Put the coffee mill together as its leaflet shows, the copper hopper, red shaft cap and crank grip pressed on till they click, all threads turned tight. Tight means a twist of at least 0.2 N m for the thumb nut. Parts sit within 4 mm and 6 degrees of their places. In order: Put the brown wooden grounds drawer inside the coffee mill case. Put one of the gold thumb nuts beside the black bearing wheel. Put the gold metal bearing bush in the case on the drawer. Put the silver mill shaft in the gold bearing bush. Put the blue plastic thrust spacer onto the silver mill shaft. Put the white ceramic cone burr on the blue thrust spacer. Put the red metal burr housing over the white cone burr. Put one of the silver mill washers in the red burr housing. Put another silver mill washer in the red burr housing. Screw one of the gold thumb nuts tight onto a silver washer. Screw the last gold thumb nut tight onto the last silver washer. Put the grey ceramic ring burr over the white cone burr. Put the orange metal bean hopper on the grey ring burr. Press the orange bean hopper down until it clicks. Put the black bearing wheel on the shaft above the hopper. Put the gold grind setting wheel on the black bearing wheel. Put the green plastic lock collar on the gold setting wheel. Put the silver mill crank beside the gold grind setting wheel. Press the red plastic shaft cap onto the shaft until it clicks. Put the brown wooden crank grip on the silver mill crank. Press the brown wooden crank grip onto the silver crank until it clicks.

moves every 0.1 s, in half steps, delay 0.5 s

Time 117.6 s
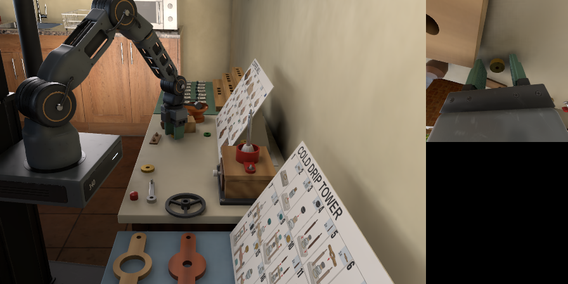C524 R470637562500600500567500426044e435524518

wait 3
R502480492
R503458480
R506436454
R507424430500498500500
R510416409500496500500
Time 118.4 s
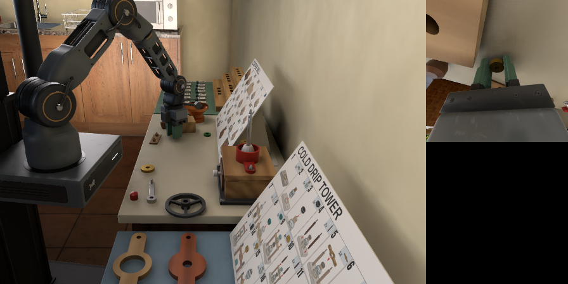C524 R470637562500600500567500426026e435524518

R512414401
R514416399498496500500
R515420397
R523424395498496500500
R529426395
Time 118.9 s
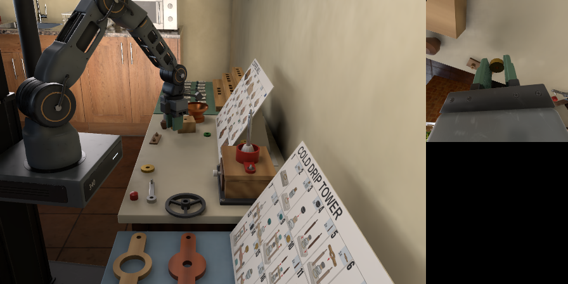C524 R471623551500600501568500427026e431516509

R537430394498496500500
R545436394498496500500
R557444393498496500500
R565450395498496500500
R574458399498496500500
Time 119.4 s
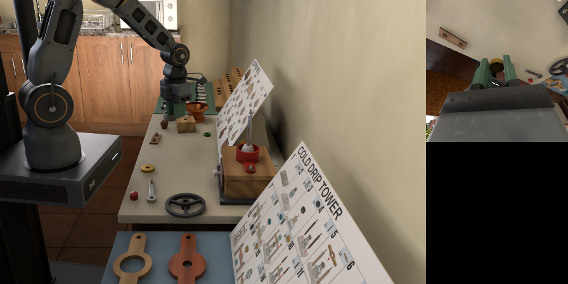C524 R476603525500600501570500429026e420503488

R580466400498496500500
R590476404498496500500
R596486408498496500500
R600498413498496500500
R602510417
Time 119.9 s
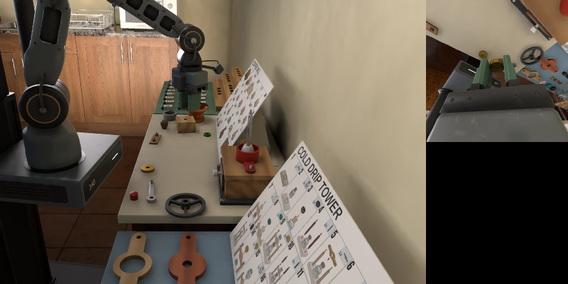C524 R490587498500600501573500432026e416501478

R599534424500496498500
R587560432500496498500
R564584451
R541594468
R521582485
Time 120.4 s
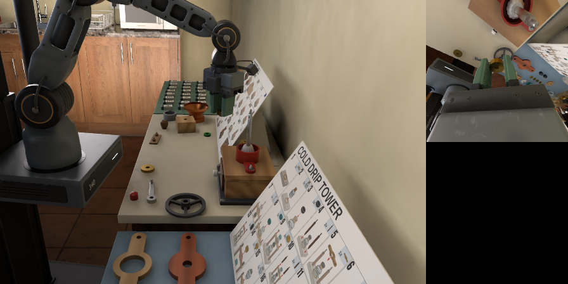C524 R514583475499600500575501434026e431506474

R510558494
R502528500
R500510500
hold
hold
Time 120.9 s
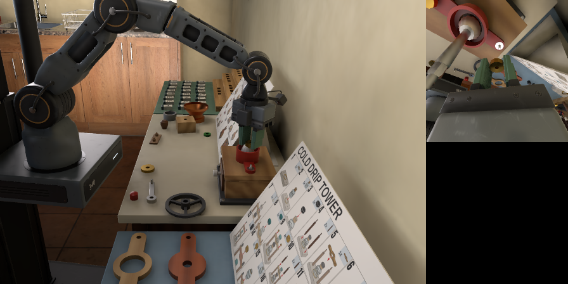C524 R530601462500600500576500435026e451519468

R500512500
R500526500
R500532500
R502528500502506500500
R500516500502546500500
R500508500500588500500
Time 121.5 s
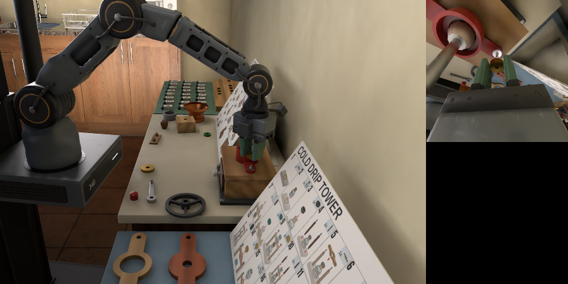C524 R531607462500600500576500435026e454522468

R502502500500612500500
R502502500500608500500
R502502500500570500500
R502502500500528500500
R502502500500506500500
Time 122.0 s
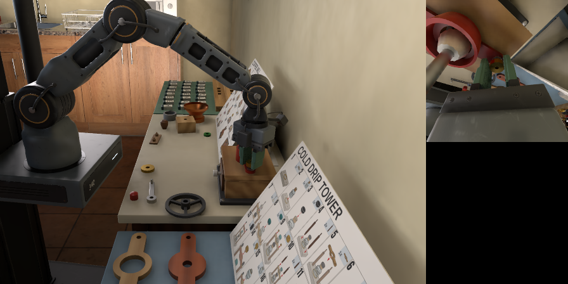C524 R531613462500600501568501427026e456524467

hold
R500500500
hold
hold
hold
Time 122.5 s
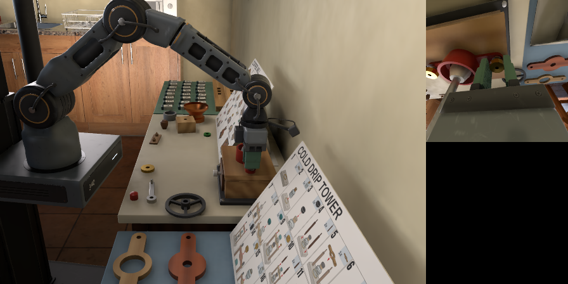C524 R531613462500600500504500400026e456524467

R500500500500500500510
R500500500500500500504
hold
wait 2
R502502496
R504506490
